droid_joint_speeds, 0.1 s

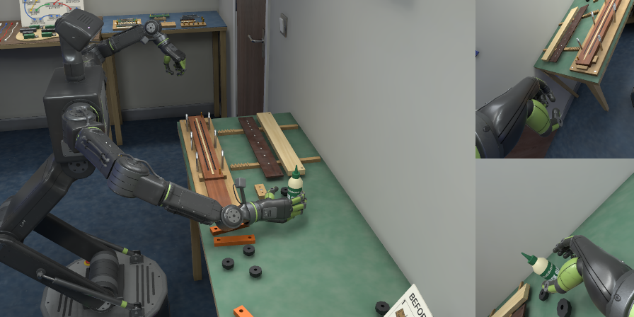R joints 84 66 -115 64 -125 -32 -53, 641 -439 82, 56 82 -10, 83 -56 0, 68, tips 15 6 124, 21 88 125, 4 88 125, -12 89 121, -28 91 109. L joints 121 98 -98 107 107 -79 -22, 370 439 152, 0 0 -100, -83 55 0, 6, tips 17 -32 107, 18 -62 108, 7 -44 74, -10 -40 66, -21 -39 60. Torso joints 336. Base. Camera 271 -1687 916, 15 86 -48, 99 -17 0

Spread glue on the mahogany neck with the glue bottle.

[-0.19, -0.21, 0.21, 0.00, 0.28, 0.22, -0.34, 0.30, 0.000, 0.000, 0.000, 0.000, 0.000, 0.000, 0.000, 0.000, 0.000, 0.000, 0.000, 0.000, 0.000, 0.000, 0.000, 0.00, 0.00, 0.00, 0.00, 0.00, 0.00, 0.00, 0.94, 0.000, 0.000, 0.000, 0.000, 0.000, 0.000, 0.000, 0.000, 0.000, 0.000, 0.000, 0.000, 0.000, 0.000, 0.000, 0.000, 0.000, 0.000, 0.00]
